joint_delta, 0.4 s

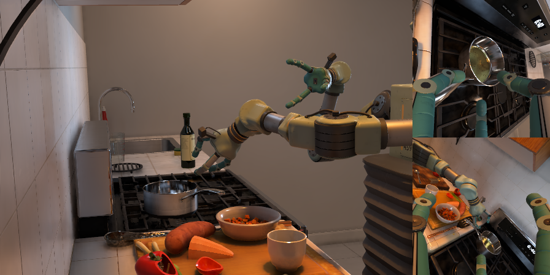R joints 22 56 68 140 -102 112 -114, 289 -347 1314, 81 58 -11, 59 -81 9, 142, tips 0 -82 147, 71 41 147, -71 41 147. L joints 87 -9 -83 65 -138 58 17, 627 -272 1096, 52 -58 -62, 38 -50 78, 56, tips 0 36 146, 32 -18 147, -31 -18 146. Torso joints 412. Camera 896 1125 1386, -20 -97 -15, -98 20 -3

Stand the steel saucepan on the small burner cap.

R499499501499499501498500 L539593499693464579578501t500500500i500500500m500500500
